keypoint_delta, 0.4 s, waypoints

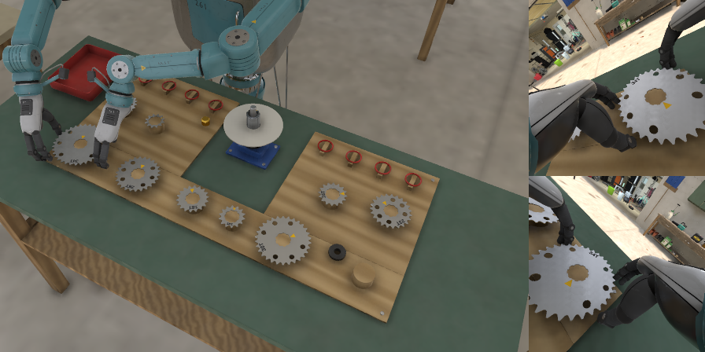R -537 934 828, 19 98 -2, -13 1 -99, 70, tips 15 5 124, 24 89 125, 6 89 125. L -388 935 809, -19 98 3, 13 -1 99, 70, tips 15 -4 124, 24 -90 125, 6 -89 125. Base. Camera 960, 1 79 62, 100 -2 0

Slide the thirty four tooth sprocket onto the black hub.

R508500500t500500500m500500500 L493500502499500495501500504t500500500i500500500m500499500 B500500500
